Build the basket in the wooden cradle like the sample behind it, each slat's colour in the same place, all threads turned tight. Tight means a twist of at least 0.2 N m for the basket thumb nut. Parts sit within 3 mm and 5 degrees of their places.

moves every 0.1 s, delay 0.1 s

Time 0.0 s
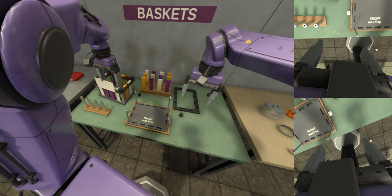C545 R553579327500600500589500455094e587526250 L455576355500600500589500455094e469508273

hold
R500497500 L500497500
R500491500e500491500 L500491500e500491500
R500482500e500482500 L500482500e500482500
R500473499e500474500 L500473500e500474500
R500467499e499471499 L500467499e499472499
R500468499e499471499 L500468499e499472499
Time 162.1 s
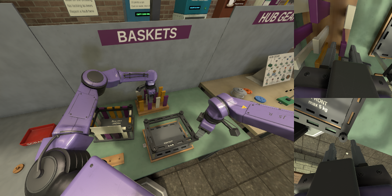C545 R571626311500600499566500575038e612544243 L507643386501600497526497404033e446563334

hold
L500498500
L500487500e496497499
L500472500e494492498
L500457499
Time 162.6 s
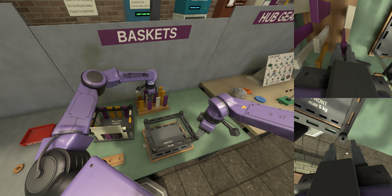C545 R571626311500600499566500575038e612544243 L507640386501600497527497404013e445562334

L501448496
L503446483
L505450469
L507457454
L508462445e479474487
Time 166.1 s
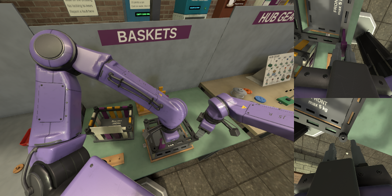C545 R571626311500600499566500575038e612544243 L520619297500600500526500403013e446527316

L500553499
L499544499
L499533500
L499525500
L500516500
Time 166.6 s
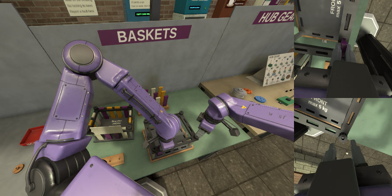C545 R571626311500600499566500575038e612544243 L520639297500600500526500403013e456534321

hold
hold
hold
L500500500500500500517
hold
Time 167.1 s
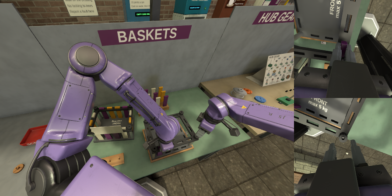C545 R571626311500600499566500575038e612544243 L520642297500600500526500403029e459535321

L500500500
hold
L500498500500500500504
L499486503
L496473510e477493498
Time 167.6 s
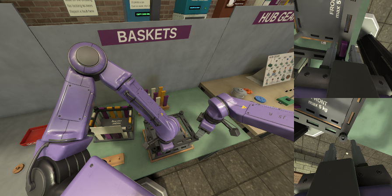C545 R571626311500600499566500575038e612544243 L520641297500600500526500403034e458535321

L491466525e462495500
L484467541e453501502
L479478555e451508505
L476488563e455514506
L475496567e461518506
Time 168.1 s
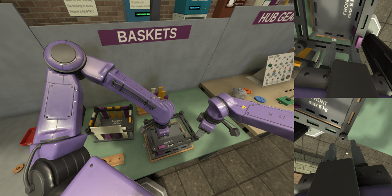C545 R571626311500600499566500575038e612544243 L515630311501600500526500403034e444534322

L475500568e466519506
L475501568e471519505
L475501568e478519505
L474501569500499501500e481518504
L474501569e486517504
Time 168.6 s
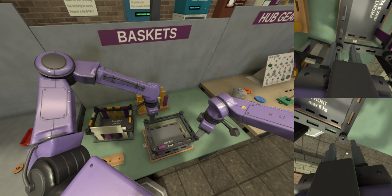C545 R571626311500600499566500575038e612544243 L504629341501600499526499403034e428543324

L474502569e491516505
L475501569e495515506
L475502568e501516508
L476504566
L479509556
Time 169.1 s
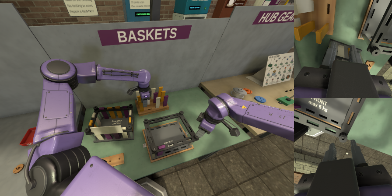C545 R571626311500600499566500575038e612544243 L495630367500600499527499404034e426549326

L484513544
L491512526
L496507513
hold
hold
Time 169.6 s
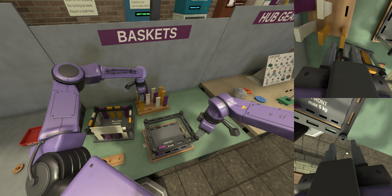C545 R571626311500600499566500575038e612544243 L490634381500600499527499404034e429554329

L500500500501500500500
hold
hold
hold
L500510500498500499500
L500520500497500499500
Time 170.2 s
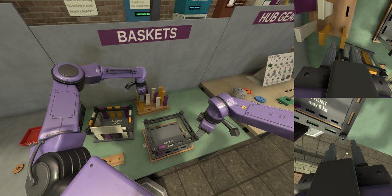C545 R571626311500600499566500575038e612544243 L490634381500600500527500404034e429554329

L500527500
L500526500498499500500
L500518500
hold
hold
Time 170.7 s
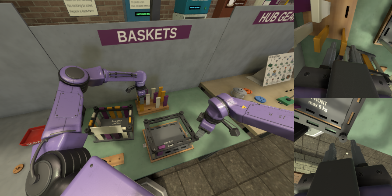C545 R571626311500600499566500575038e612544243 L490643381501600496527496404034e431557331

hold
L500500500500500499466
hold
hold
hold
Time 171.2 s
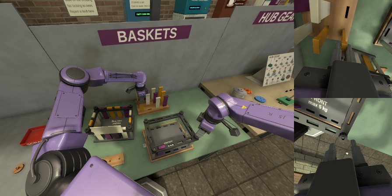C545 R571626311500600499566500575038e612544243 L490643381501600496527496404013e430558331

L500498500
L500486500e496497498
L500471500e494491496
L500454499e493484493
L501443497500498500500e494478491
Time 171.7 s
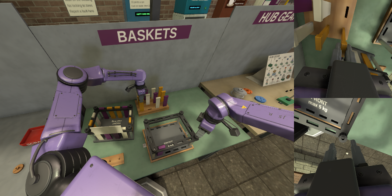C545 R571626311500600499566500575038e612544243 L490636381502600497527496404013e429555330

L502443490500491501500e494476489
L504449484500485501500
L505459479500479501500
L505466476500477500500
L505471473500476500500
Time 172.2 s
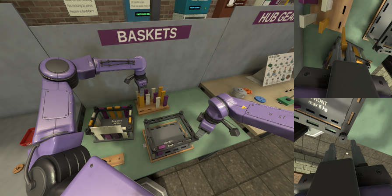C545 R571626311500600499566500575038e612544243 L491617376501600497543497410013e426547326

L506474471500476500500
L507476469500476501500
L507478468500476501500
L508479468500476501500e496480484
L507480467500476500500
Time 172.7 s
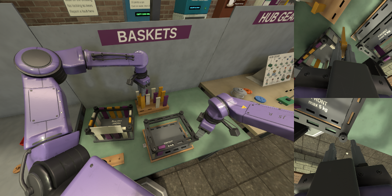C545 R571626311500600499566500575038e612544243 L494607364502600499572498430013e424537319

L507480467500476500500
L507481466500476500500
L508481466499476501500
L508482466499476501500
L508482466499476501500e502480479
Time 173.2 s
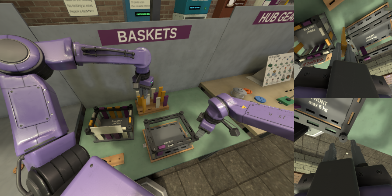C545 R571626311500600499566500575038e612544243 L497598349501600499592498462013e424527310

L507483465500476500500e501482479
L507486464500476500500e498488484
L507488464500476500500e496494489
L508493463500476501500e495499496
L508499464499476501500e496502500
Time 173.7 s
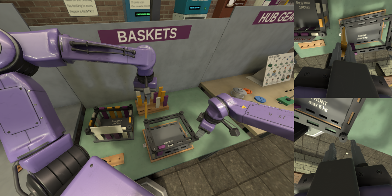C545 R571626311500600499566500575038e612544243 L500593336501600500600499492013e423522304

L508511466499476501500e497506506
L507522471499478500500e499510512
L505531479500483500500e500514517
L502533488500489500500e501512516
L501525494500494500500
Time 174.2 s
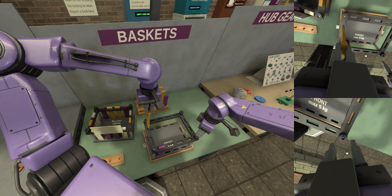C545 R571626311500600499566500575038e612544243 L503601323500600500597500523013e423526308

L500514498
hold
hold
hold
hold
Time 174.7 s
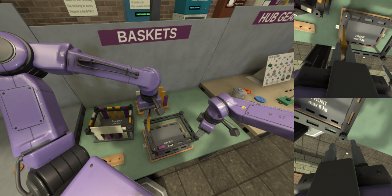C545 R571626311500600499566500575038e612544243 L503605322500600500597500526013e423527309

L501506501
L501513501
L501521500
L501526500
L500537500e508510513
L500547500e511514518
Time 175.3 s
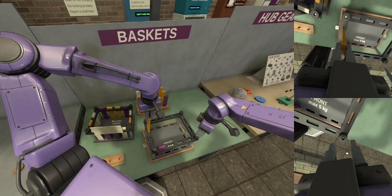C545 R571626311500600499566500575038e612544243 L503610323500600500597500526013e425527311

L500557500e515517521
L500559500e518517521
L500553499e518516519
L500543499
L500533499
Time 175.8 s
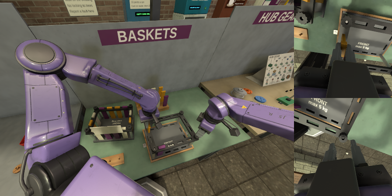C545 R571626311500600499566500575038e612543243 L503633323499600500597501526013e433534320

L500525499
L500516500
hold
hold
hold
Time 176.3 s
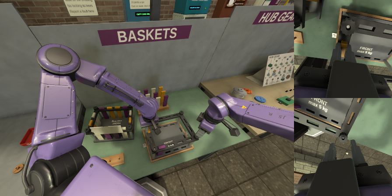C545 R571626311500600499566500575038e612544243 L503642322500600500597500526013e436536322

L500500500500500500517
hold
hold
hold
L500498500500501500504
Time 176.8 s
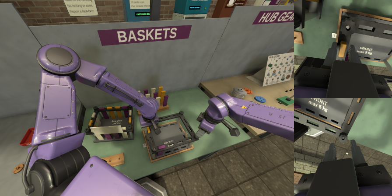C545 R571626311500600499566500575038e612544243 L503642322500600500597500526030e436536322

L500486503500503500500
L500474508500507500500e484498495
L500469518500514500500
L499472526500520500500
L499480535500523500500
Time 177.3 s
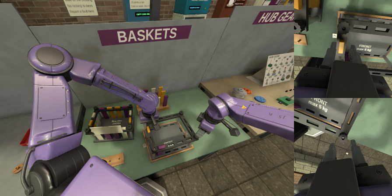C545 R571626311500600499566500575038e612544243 L503633327500600500599500513034e430537321

L500488539500525500500
L500495541500525500500
L500500541500525500500e497520511
L499501542500525500500e498520511
L499502542500525500500e501520511
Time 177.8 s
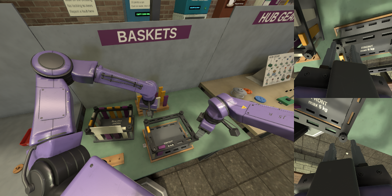C545 R571626311500600499566500575038e612544243 L503631344500600500597500477034e428543324

L499502542500525500500e503518510
L500503542501525500500
L500503541501525500500
L500502542501525500500
L499502541501525500500
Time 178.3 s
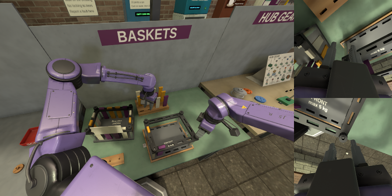C545 R571626311500600499566500575038e612544243 L503631359500600499585500447034e429549328

L500502542501525500500
L500502542500526500500e512518509
L500502542500526500500e514519509
L499503542500525500500e515519508
L499503542501525500500e519518508
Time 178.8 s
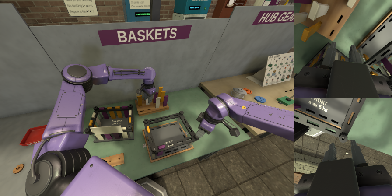C545 R571626311500600499566500575038e612544243 L503633379500600499558499418034e436557332

L500502542501525499500e522518508
L500502544501524499500e526519507
L500502543501520500500e530520506
L500502541501514500500
L500502529
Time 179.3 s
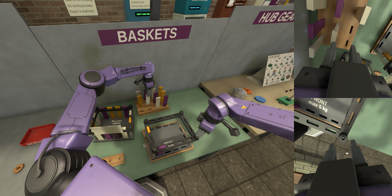C545 R571626311500600499566500575038e612544243 L502633396500600499530499404034e447565335

hold
L501500505501501500500
hold
hold
hold
